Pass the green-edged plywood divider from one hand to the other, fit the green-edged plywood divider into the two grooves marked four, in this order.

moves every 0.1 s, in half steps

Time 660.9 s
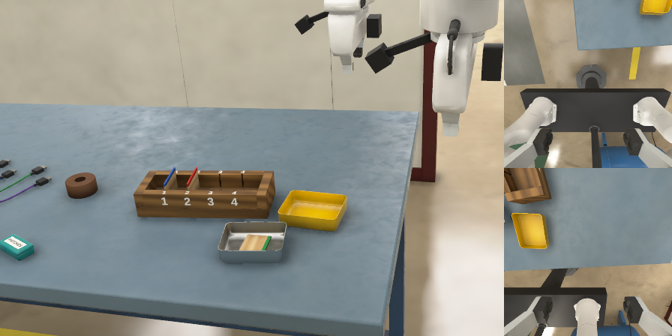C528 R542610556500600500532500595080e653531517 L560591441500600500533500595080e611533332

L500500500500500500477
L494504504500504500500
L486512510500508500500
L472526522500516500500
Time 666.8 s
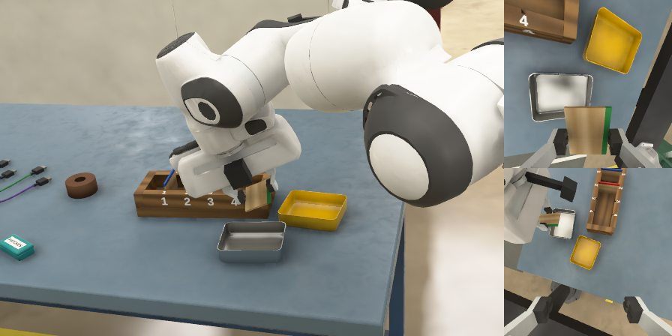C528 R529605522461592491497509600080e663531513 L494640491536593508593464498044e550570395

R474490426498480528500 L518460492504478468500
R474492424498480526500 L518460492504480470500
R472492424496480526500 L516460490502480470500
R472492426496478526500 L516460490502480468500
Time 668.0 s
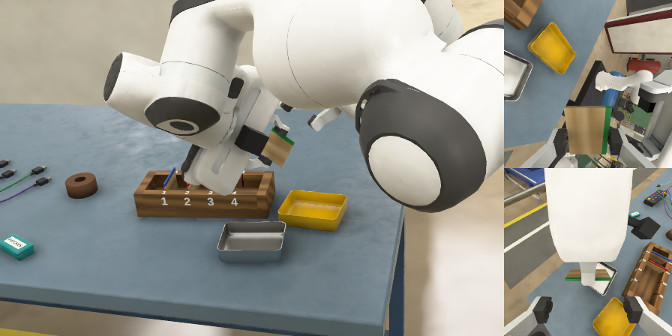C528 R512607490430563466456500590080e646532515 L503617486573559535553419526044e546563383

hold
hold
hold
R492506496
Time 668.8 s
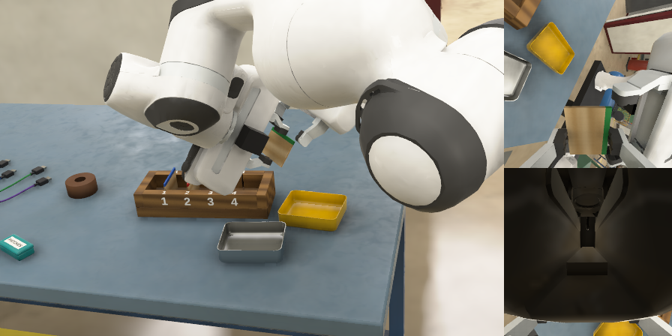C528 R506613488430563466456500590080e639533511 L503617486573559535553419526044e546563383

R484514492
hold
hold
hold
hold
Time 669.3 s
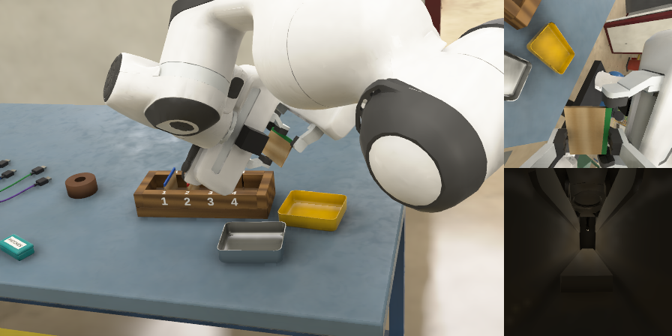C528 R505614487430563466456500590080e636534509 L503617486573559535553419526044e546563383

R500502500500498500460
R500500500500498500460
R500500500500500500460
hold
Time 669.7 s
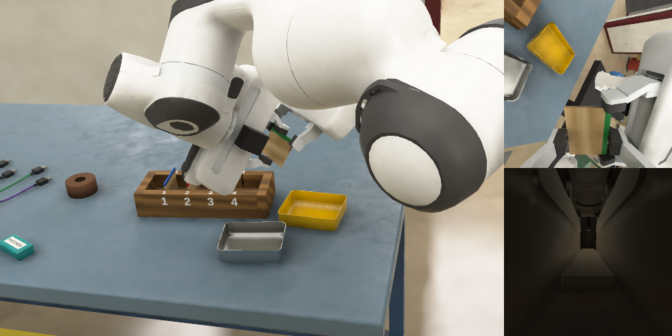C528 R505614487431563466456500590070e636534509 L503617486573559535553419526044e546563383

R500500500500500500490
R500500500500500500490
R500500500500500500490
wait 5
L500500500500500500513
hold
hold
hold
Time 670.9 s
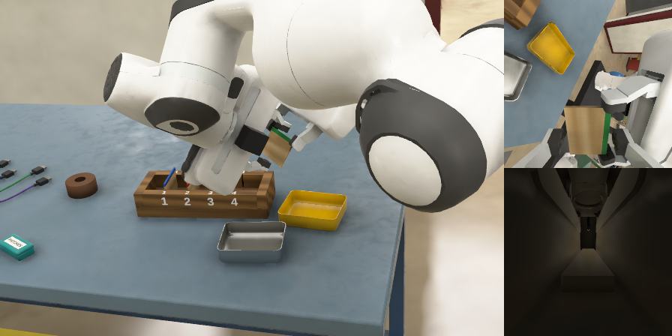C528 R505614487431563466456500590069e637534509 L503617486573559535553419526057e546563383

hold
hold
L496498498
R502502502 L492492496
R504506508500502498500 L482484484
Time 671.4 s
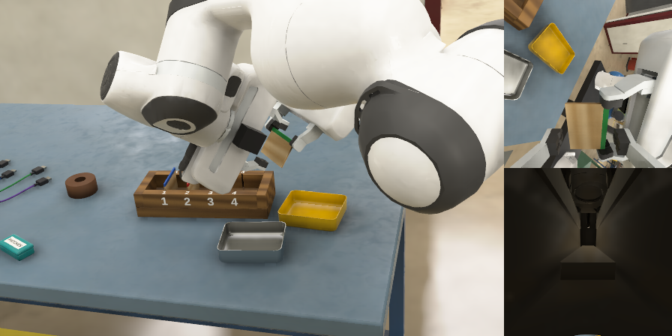C528 R505614487431563466456500590069e637534509 L503616486573559535553419526057e546563383

R502512516500506496500 L474474468
R492516528502510490500 L470468448
R478520544504516480500 L474464432
R468520558506520476500 L482470434
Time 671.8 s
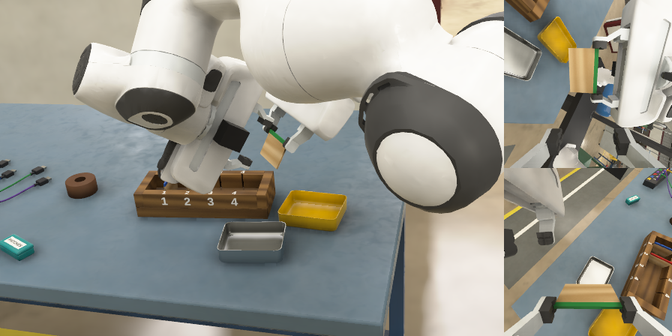C528 R502618495436572474465503594069e634535509 L496609473572559536553419526057e546560378

R464522562506522476500 L488480450
R464522562504522474500 L496490474
R464522562506522474500e464516486 L498494490
R464522564506524474500
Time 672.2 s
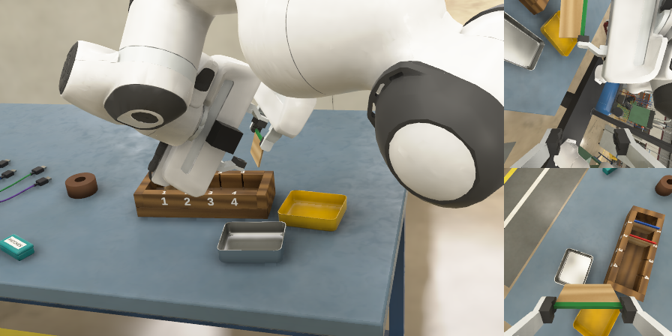C528 R494623509448585487482504598069e627537508 L495607468573559536553419526057e547557374

R462520562506524474500
R464520566506524472500
R464522564506522472500
R464524562506522474500
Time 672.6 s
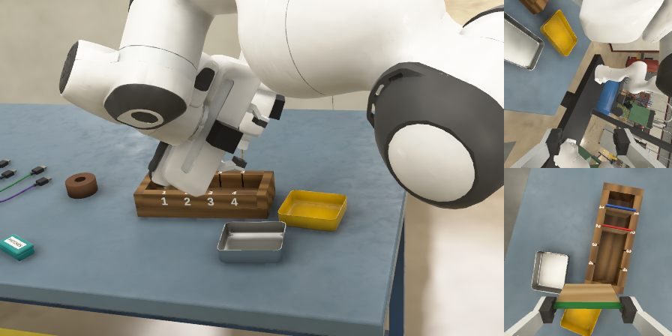C528 R487628522466594498501502600069e616544504 L495607468573559535553419526057e547557374

R466526560506524474500 L500500500
R472530548506522476500
R482540532506518478500
R490546520504512484500
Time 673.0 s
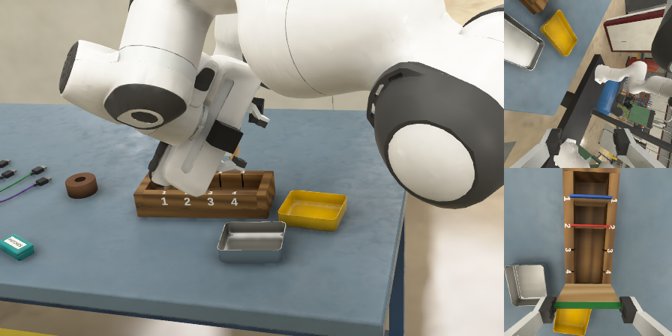C528 R481636532484599506516497599069e603553502 L495607468573559535553419526057e547557374

R496542508502508490500
R500530502502504494500
R500516498
R500506500
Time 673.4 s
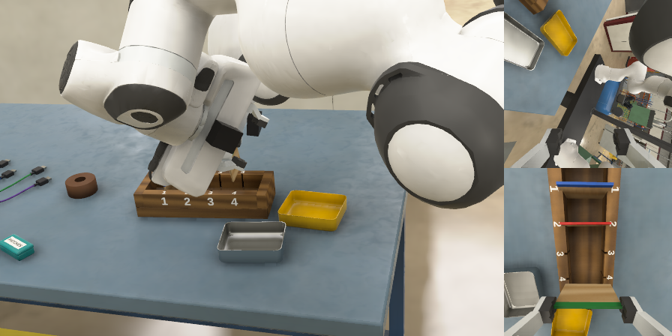C528 R481642532488599507519495598069e599558501 L495607468573559535553419526057e547557374

hold
hold
hold
R502512498
R506524496500502500500
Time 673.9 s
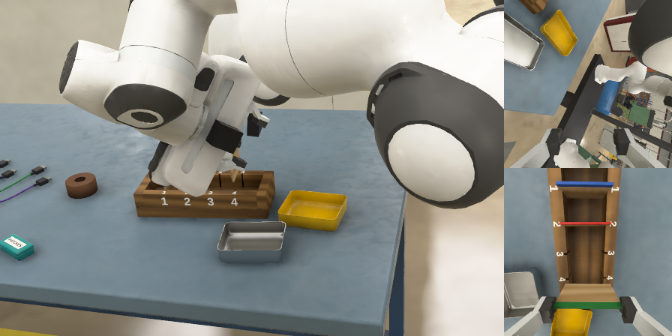C528 R481642532488599507519495598069e599558501 L495607468573559535553419526057e547557374

R504526498
R500518500
R496510500
R496504498
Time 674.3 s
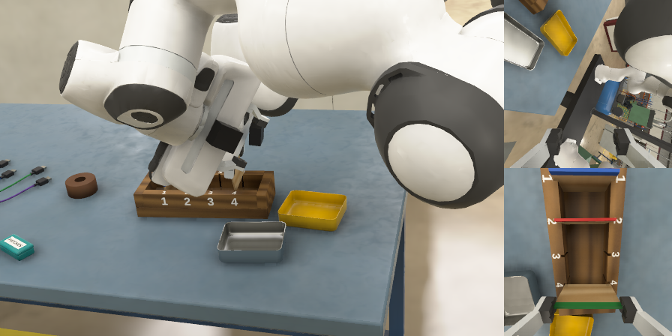C528 R482646532488599507519495598069e598559501 L495607468573559535553419526057e547557374

R496504496
R498504496
R500502498496500502500
R502502500492500502500
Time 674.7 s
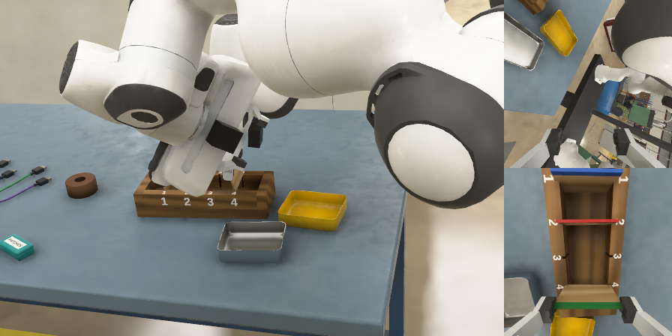C528 R481647532488599507519495598069e598559501 L495607468573559535553419526057e547557374

R500502502494498502500
R500504502496494506500
R504506502500496516500
R510506502502500522500
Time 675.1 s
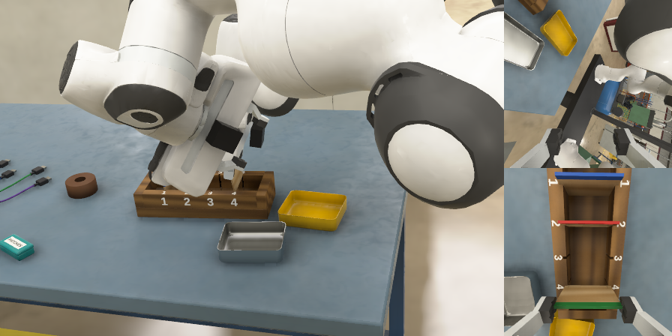C528 R481647532481598504517500598069e599557502 L495607468573559535553419526057e547557374

R508504498502500514500
hold
R500500500500500500500
hold
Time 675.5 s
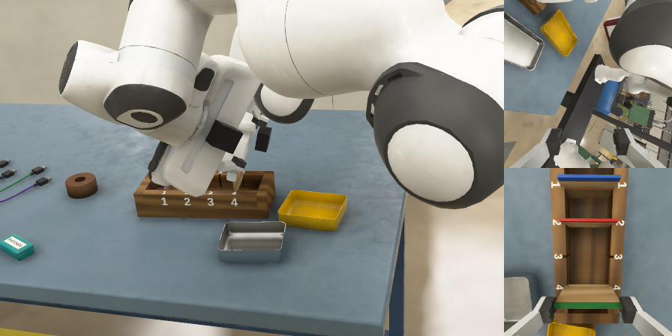C528 R482648532475597505518500598069e601556502 L495607468573559535553419526057e547557375

L500500500
R500502500
R500506500
R500514500
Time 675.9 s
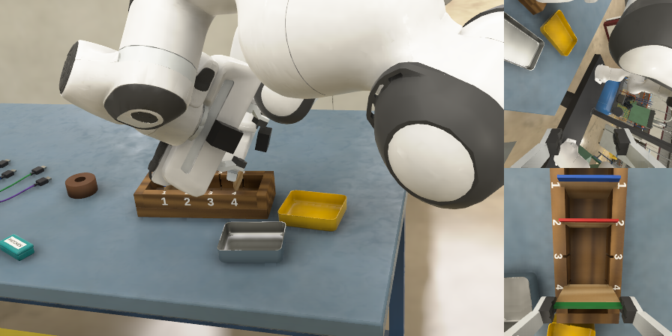C528 R482648532475597505518500598069e601556502 L495607468573559535553419526057e547557375

R502522500500500502500
R502526500
R502524500500500502500
R500518500502500502500e494508490
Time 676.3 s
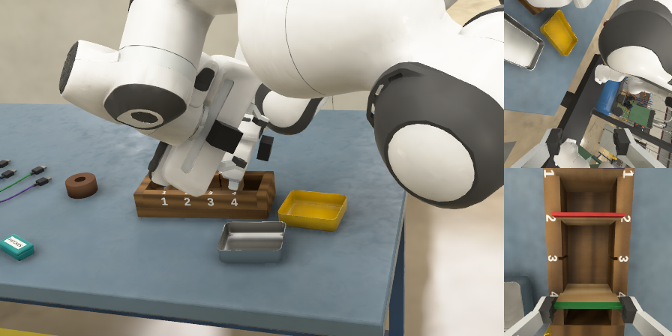C528 R483653532474596505518500598069e599557502 L495607468573559535553419526057e547557374

R500508500
hold
hold
R500502500500500500511
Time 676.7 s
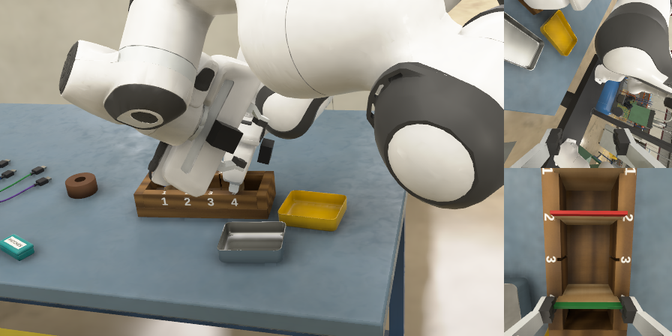C528 R483654532473596505518500598069e599558501 L495607468573559535553419526057e547557375

hold
hold
hold
hold
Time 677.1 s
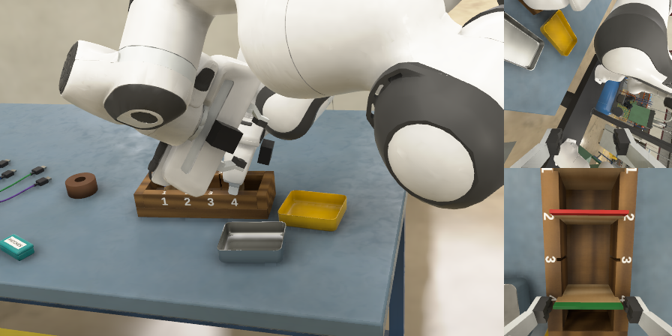C528 R483655532473596505518500598080e599558501 L495607468573559535553419526057e547557374

R500492502
R500480500
R500456500
R500434498
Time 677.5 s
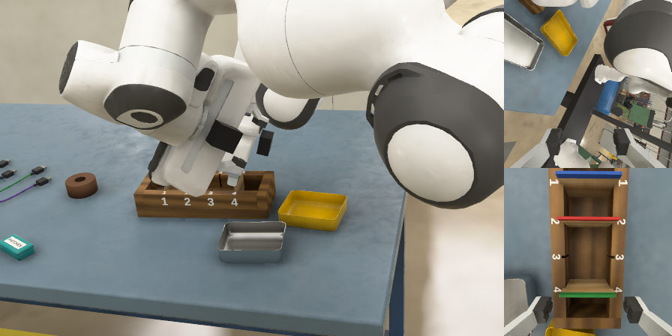C528 R483648532473596505517500598080e601556501 L495607468573559535553419526057e547557375

R500414500
R500408500
R498426502
R500456500
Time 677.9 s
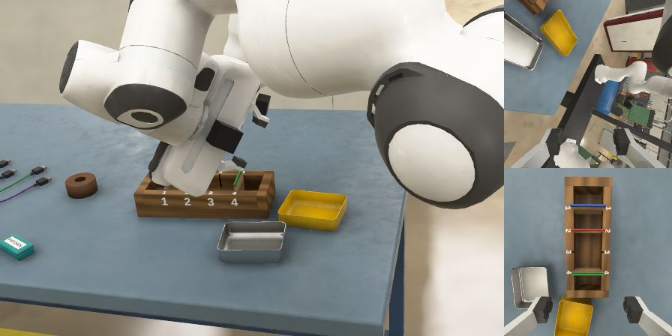C528 R483631532473596505518500598080e607550503 L495607468573559535553419526057e547557374

R500482500
hold
hold
hold
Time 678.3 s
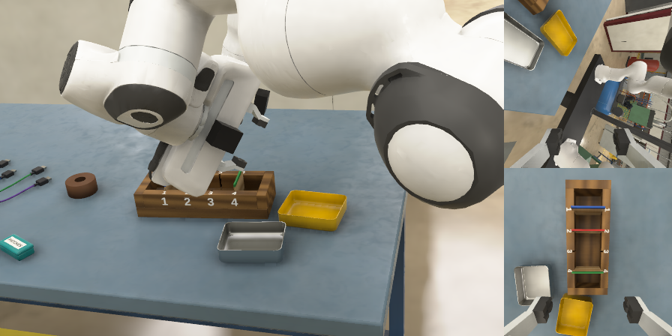C528 R483629532473596505518500598080e608549503 L495607468573559535553419526057e547557375

hold
hold
hold
hold
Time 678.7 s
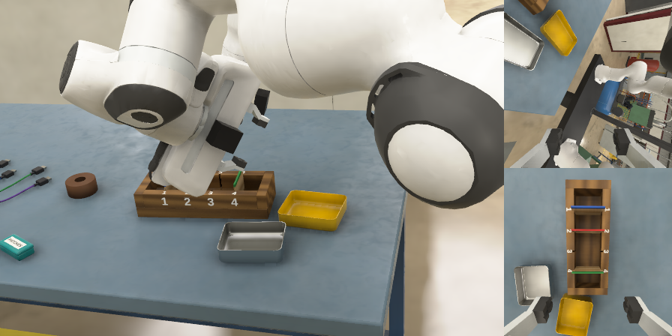C528 R483629532473596505518500598080e608549503 L495607468573559535553419526057e547557375

hold
hold
hold
hold
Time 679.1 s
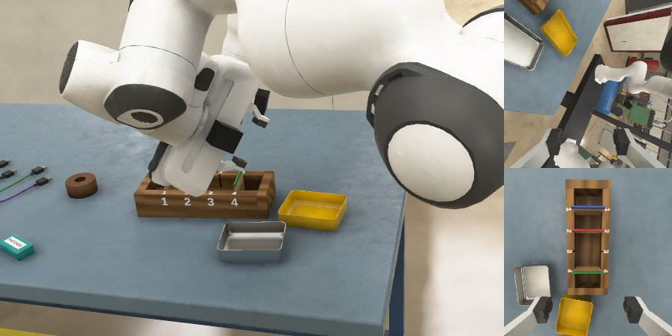C528 R483629532473596505518500598080e608549503 L495607468573559535553419526057e547557375

done
